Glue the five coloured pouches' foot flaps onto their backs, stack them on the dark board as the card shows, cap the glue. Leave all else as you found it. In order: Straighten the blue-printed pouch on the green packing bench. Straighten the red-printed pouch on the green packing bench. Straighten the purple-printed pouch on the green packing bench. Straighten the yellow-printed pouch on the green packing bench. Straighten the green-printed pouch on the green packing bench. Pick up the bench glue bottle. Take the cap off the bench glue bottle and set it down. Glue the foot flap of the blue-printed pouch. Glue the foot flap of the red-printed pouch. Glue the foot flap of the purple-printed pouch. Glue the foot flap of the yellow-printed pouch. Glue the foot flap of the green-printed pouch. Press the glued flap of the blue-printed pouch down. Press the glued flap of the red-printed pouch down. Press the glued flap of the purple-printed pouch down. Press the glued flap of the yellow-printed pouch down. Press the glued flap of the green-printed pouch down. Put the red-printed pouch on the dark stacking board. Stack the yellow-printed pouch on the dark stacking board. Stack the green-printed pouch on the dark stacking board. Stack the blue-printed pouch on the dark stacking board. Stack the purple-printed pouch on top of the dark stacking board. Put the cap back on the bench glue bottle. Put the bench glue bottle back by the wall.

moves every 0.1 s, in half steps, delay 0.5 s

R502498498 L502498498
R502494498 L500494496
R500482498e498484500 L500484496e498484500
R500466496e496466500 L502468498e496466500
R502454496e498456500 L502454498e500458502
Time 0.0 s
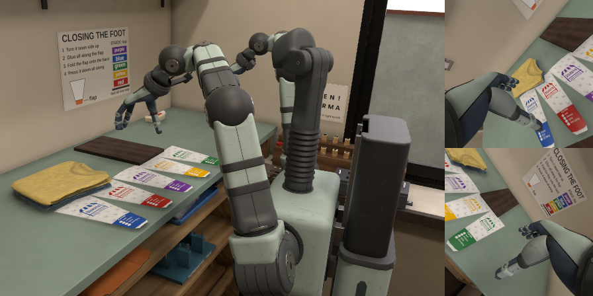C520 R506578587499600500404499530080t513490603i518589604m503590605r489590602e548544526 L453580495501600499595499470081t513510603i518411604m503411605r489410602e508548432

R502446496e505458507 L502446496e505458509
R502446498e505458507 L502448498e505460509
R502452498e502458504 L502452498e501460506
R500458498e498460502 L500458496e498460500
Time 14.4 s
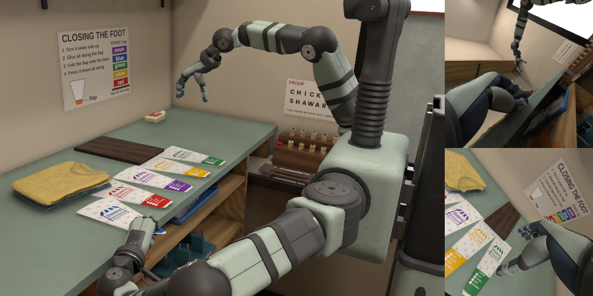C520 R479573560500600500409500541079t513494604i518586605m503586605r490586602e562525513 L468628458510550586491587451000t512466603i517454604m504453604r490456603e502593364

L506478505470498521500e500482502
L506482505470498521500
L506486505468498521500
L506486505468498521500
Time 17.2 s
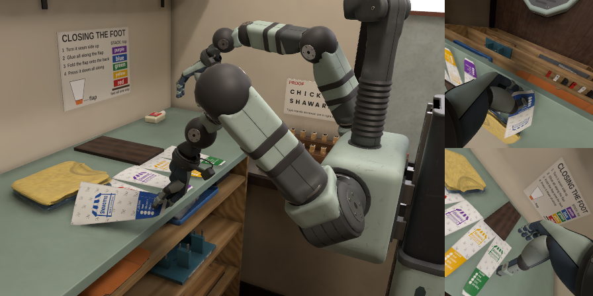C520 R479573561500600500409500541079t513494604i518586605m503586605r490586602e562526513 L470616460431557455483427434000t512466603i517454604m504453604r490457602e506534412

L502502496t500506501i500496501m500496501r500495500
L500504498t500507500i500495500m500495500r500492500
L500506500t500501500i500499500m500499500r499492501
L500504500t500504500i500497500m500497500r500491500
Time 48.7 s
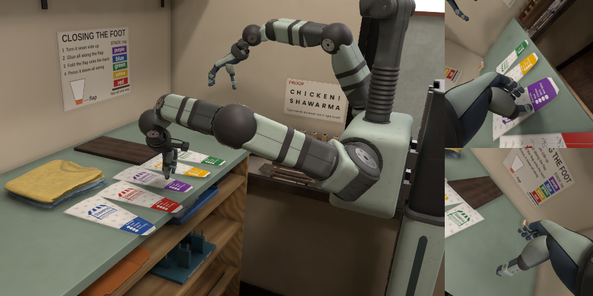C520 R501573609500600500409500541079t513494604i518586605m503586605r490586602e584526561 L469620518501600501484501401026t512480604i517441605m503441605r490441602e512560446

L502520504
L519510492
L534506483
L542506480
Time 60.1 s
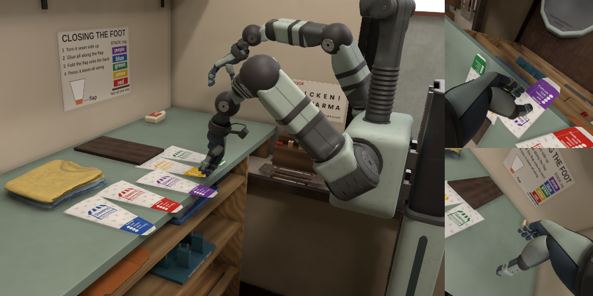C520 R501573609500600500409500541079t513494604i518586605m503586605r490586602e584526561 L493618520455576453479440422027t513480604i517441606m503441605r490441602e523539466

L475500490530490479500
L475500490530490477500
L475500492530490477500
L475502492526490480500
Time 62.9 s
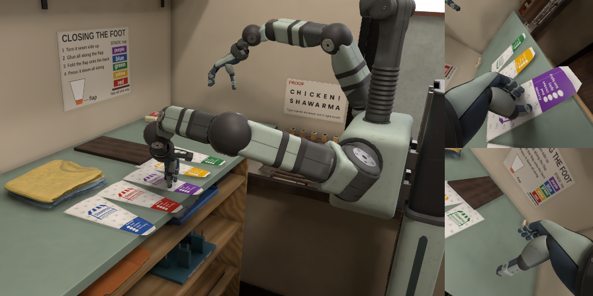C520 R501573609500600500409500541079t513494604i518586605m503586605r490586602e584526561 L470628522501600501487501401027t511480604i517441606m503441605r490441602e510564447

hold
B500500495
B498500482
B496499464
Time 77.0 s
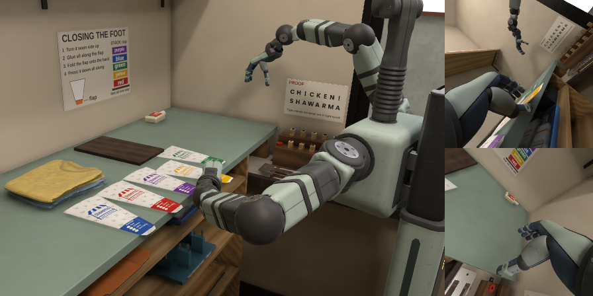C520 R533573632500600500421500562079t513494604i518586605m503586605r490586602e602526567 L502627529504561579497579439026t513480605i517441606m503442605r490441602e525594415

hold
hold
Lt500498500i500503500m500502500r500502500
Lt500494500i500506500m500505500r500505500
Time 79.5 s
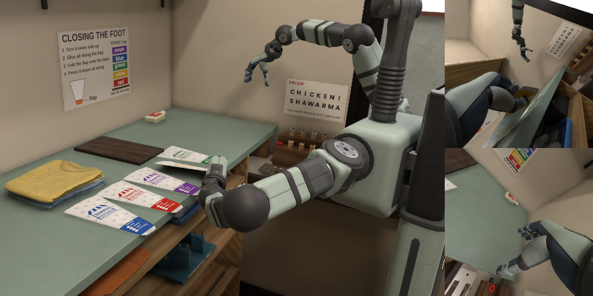C520 R532573632500600500421500562079t513494604i518586605m503586605r490586602e601526567 L505621535499555584491583446000t513466604i518455605m503454604r489458602e520592419

L506482505468496519500
L506484505468496519500
L506486505468498517500
L506488505468498517500
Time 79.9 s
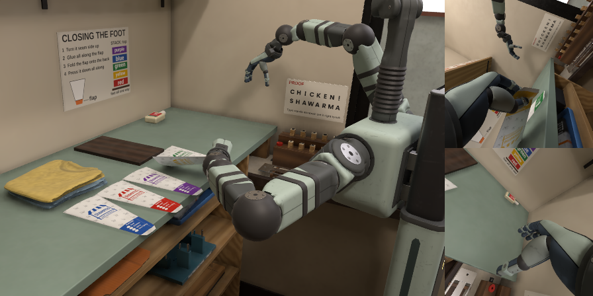C520 R533573632500600500421500562079t513494604i518586605m503586605r490586602e601526567 L506614535489571569480567428000t513466603i518455605m503454604r489458602e523592417

L506488505468498517500
L505490507466498517500e477436552
L505494507466496517500e482432559
L507496507468496515500
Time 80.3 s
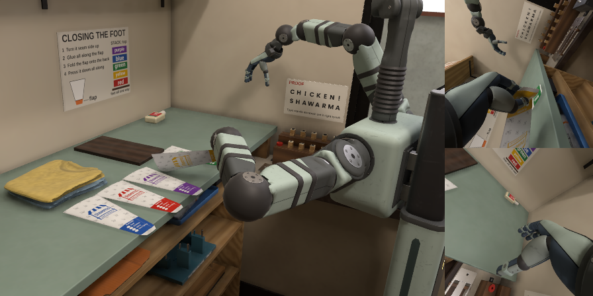C520 R533573632500600500421500562079t513494604i518586605m503586605r490586602e601526567 L506610536476583550474544414000t513466603i518455605m503454604r489458602e518584422

L505496507468498515500
L506498505466498515500
L506500505466496515500
L505502507466496515500
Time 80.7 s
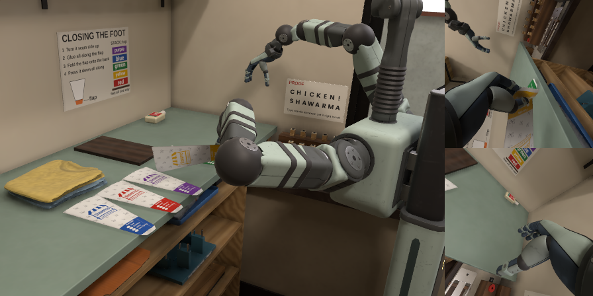C520 R533573632500600500421500562079t513494604i518586605m503586605r490586602e601526567 L506609536464589529471519406000t513466603i518455605m503454604r489458602e513570431

L505506507466498515500
L506508505467498513500
L506510505467496513500
L504510504467496513500
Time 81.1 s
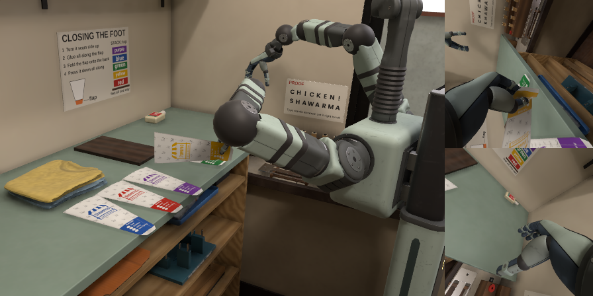C520 R533573632500600500421500562079t513494604i518586605m503586605r490586602e602526567 L506608536454589506472492404000t513466603i518455605m503454604r489458602e512555444

L504514504465496513500
L504516504465498513500
L506518505467498513500e542474588
L506524505467498511500e550476591
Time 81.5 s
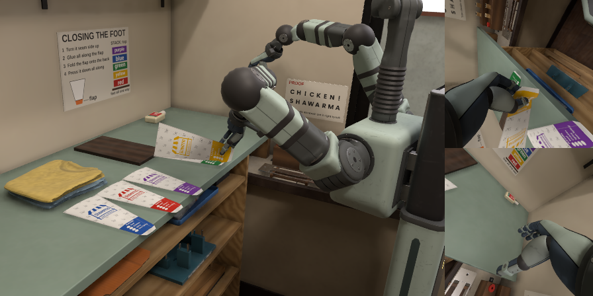C520 R533573632500600500421500562079t513494604i518586605m503586605r490586602e602526567 L506610536445582483477465409000t513466603i518455605m503454604r489458602e516543460

L504530504465498511500e548490593
L502544502465498511500e535514598
L502568502465498509500e532530605
L502576502469498505500e527538599
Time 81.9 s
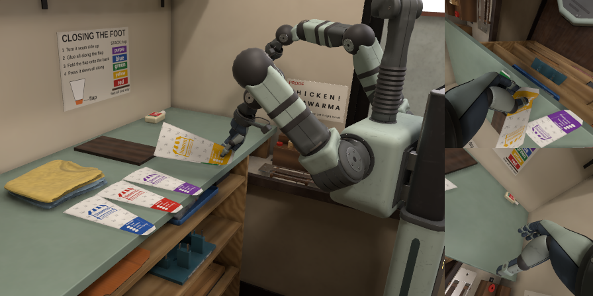C520 R533573632500600500421500562079t513494604i518586605m503586605r490586602e602526567 L506612537438568462483441421000t513466603i518455605m503454604r489458602e521536479

L500548500482500502500t501500500i500500499m500499500r500498500e515530558
L500516498496500500500t500504501i500497500m500497501r500494500e502514518
L502504496t500509501i500493501m500494501r501493500
L502502496t500506501i500496501m500497501r500493500
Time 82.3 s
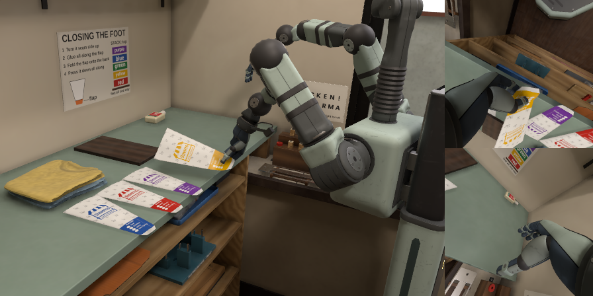C520 R533573632500600500421500562079t513494604i518586605m503586605r490586602e602526566 L506619537434551445491421439000t513466603i518455605m503454604r489458602e531534499

L500504498t500506500i500494500m500495500r500492500
L500504500t500502500i500498500m500499500r500496500
Lt500505500i500495500m500496500r500495500
L502502498t500507500i500494500m500494500r500494500
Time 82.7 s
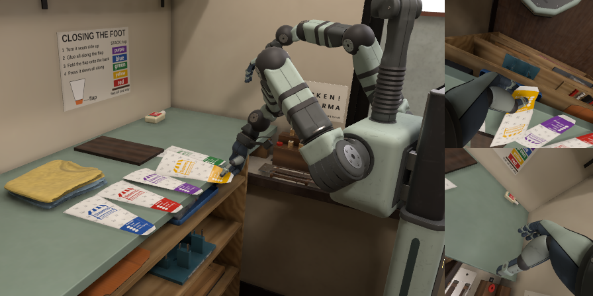C520 R533573633500600500421500562079t513494604i518586605m503586605r490586602e602526566 L506629537433540437493413451000t513466603i518454605m503453605r489456602e535539512

Lt500506500
L500500498
hold
hold
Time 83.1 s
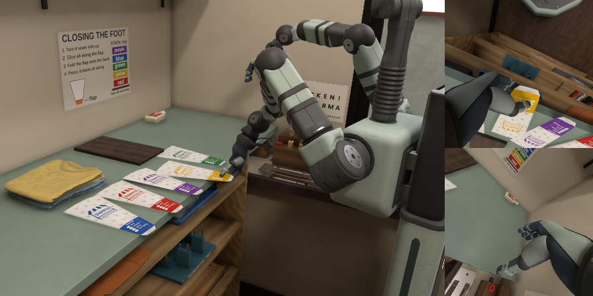C520 R533573633500600500421500562079t513494604i518586605m503586605r490586602e602526566 L506630537433541438493413451014t513474604i518447605m503447605r489447602e534540512

hold
hold
hold
hold
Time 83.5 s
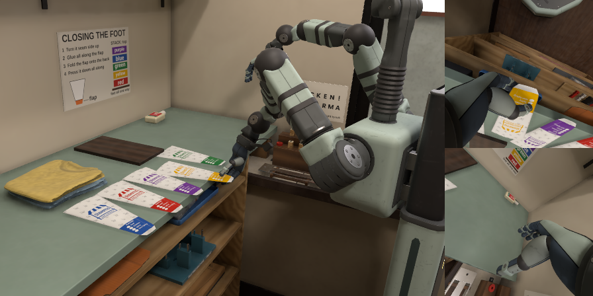C520 R533573633500600500421500562079t513494604i518586605m503586605r490586602e602526566 L506631537433541438493413451026t512480604i518442605m503442605r489441602e534540513

L525494534
L544484566
L533454551504498496500
L506428519511496493500
L486438499521494486500
L477468492528492481500
L473486489528490479500
L473492491528490479500e438506428
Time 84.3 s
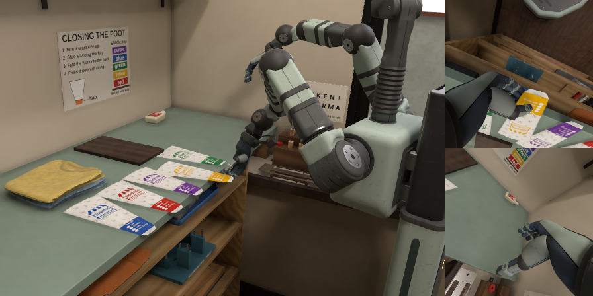C520 R533573632500600500421500562079t513494604i518586605m503586605r490586602e602526566 L511629544433541438493413451026t512480604i518442605m503441605r489441602e539541517

L473496491530490479500
L473498489530490479500
L473498489530490479500
L473498489530490479500
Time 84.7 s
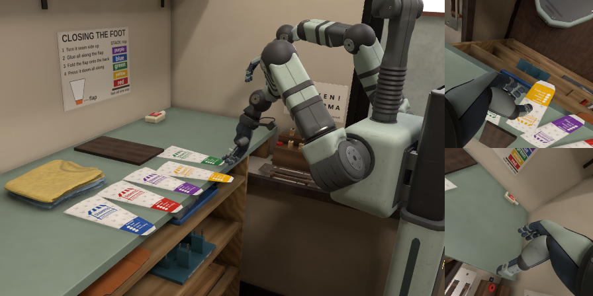C520 R533573632499600500421499562079t513494604i518586605m503586605r490586602e602526566 L510618547441556442487422439026t512480604i518442605m503441605r489441602e536534507

L473500489530490479500
L473500489530490479500
L475500490530490479500
L475500490530490479500
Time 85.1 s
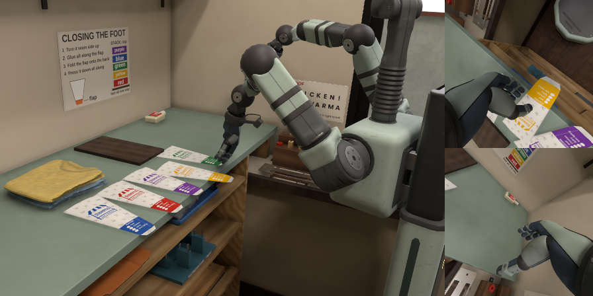C520 R533573633500600500421500562079t513494604i518586605m503586605r490586602e602526566 L504618546456576452481440422026t512480604i518442605m503441605r489441602e524536490

L475500490530490479500
L473502489530490479500
L473502489530490479500
L475500490528490481500
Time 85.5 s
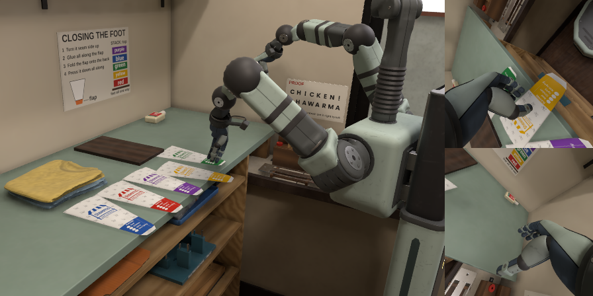C520 R533573632500600500421500562079t513494604i518586605m503586605r490586602e602526566 L499619544473591468480462410026t512480604i518442605m503441605r489441602e515542474

L486500495517494488500
L498500498
hold
hold
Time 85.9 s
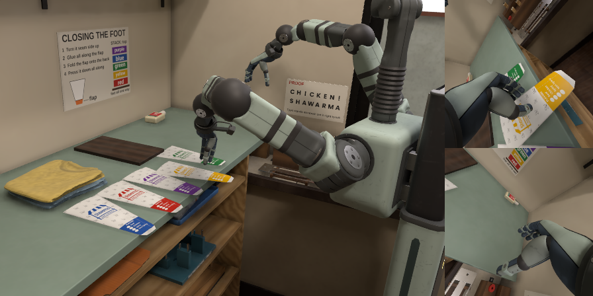C520 R533573632500600500421500562079t513494604i518586605m503586605r490586602e602526566 L493619543490599489483487402026t512480604i518442605m503441605r489441602e509552460

hold
L502498500
L504498502
hold
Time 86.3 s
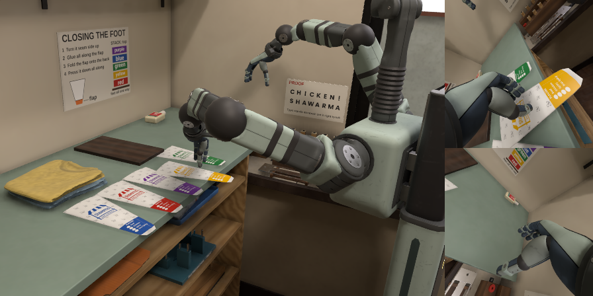C520 R532573632500600500421500562079t513494604i518586605m503586605r490586602e602526566 L490620542500600502487502401026t512480604i518442605m503441605r489441602e508558453

L504498502
hold
hold
hold
L506526497500486500500
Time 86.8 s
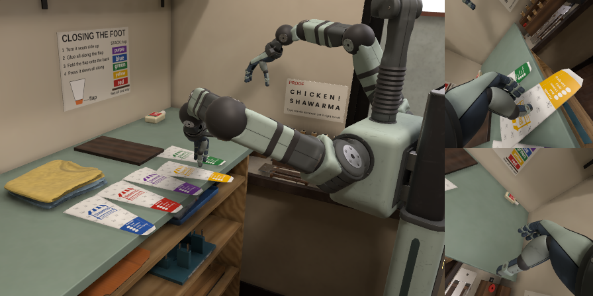C520 R533573632500600500421500562079t513494604i518586605m503586605r490586602e602526567 L490620542500600502487502401026t512480604i518442605m503441605r489441602e508558453

L511552493500476500500e489532485
L509548493502482500500e491530489
L502528498502494500500
L489512505500506500500
L479506510498512500500
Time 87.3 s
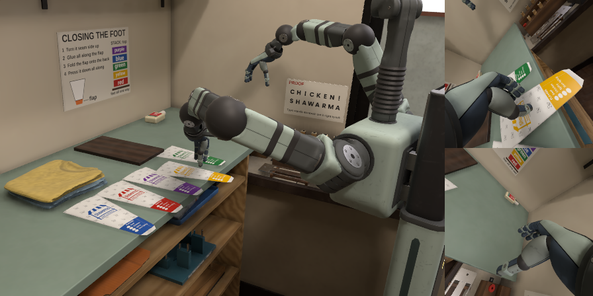C520 R533573632500600500421500562079t513494604i518586605m503586605r490586602e602526566 L490620543500600502488502401026t512480604i518442605m503441605r489441602e508558453

L471506513500514500500
L468506515500516500500
L467506513500516500500t497499500
L471504511500514500500
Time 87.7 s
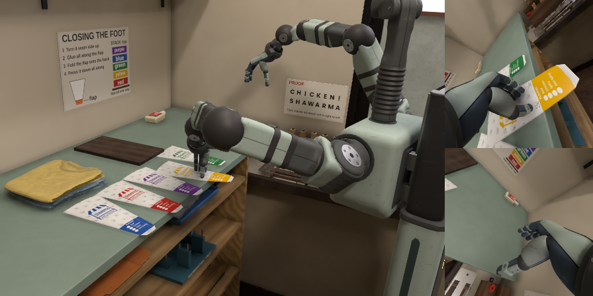C520 R533573632500600500421500562079t513494604i518586605m503586605r490586602e602526567 L491628542500600503498503400027t513481604i518442605m503441605r489441602e506563451

L481498506500510500500t496499501
L494488501t496500501
L502460500500498500500
L504438498502494502500t500501500
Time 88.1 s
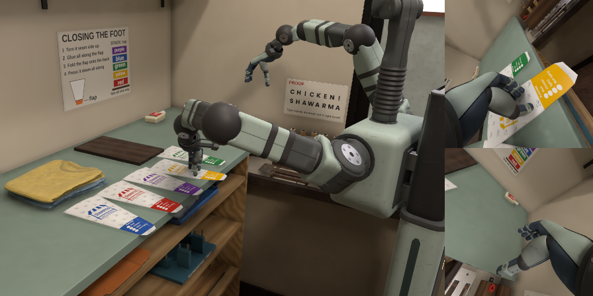C520 R533573632500600500421500562079t513494604i518586605m503586605r490586602e602526567 L485628545500600502487502401027t515480604i518442605m503441605r489441602e505562456

L504454498t501500500
Lt502500499
hold
Lt501500500
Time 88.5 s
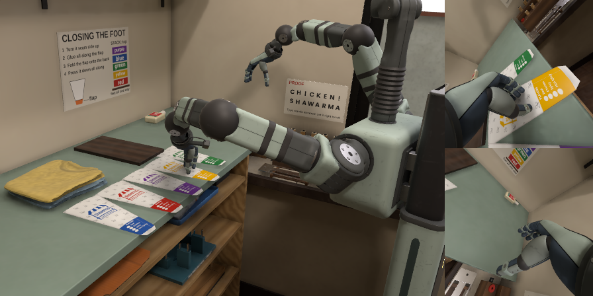C520 R532573632500600500421500562079t513494604i518586605m503586605r490586602e602526567 L481627546501600501482502402026t511480605i518442605m503441605r489441602e504561461

L502498500 B500500499
L504496500 B499500489
B497499471
B495499455
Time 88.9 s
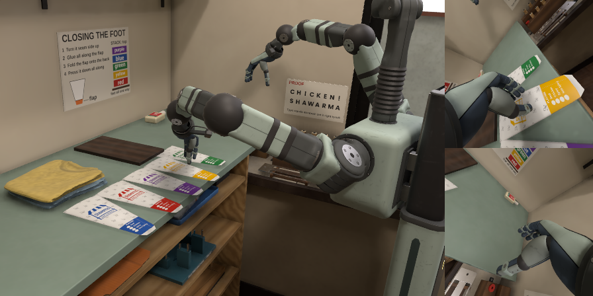C520 R533573632500600500421500562079t513494604i518586605m503586605r490586602e602526566 L481619546500600502484502401026t512480605i518442605m503441605r489441602e506558459

L506498503498500500500 B495499448
L504498500 B495499450
B496499462
B498499480
